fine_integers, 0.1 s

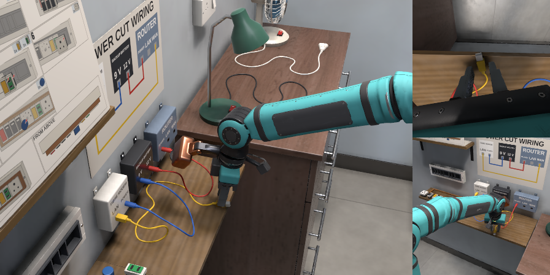R 644 -25 30, 16 6 -99, -33 94 0, 29. Base. Camera 311 924 921, 30 -76 -57, -93 -37 0
64446,-2510,2970,-4952,29320,427,2892,0,0,0

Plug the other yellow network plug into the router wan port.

64540,-2465,1884,-4743,29306,413,2892,0,-1,0
